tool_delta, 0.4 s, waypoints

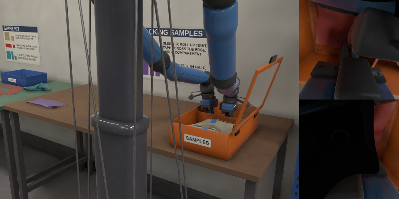R 394 525 1411, 2 100 3, 56 -4 83, 11. L 316 522 1472, 15 99 -3, -55 5 -84, 12. Base. Camera 560, 0 27 96, 100 0 0

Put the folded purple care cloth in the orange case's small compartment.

R500487499504500500506 L500512500496500499505 B500500500
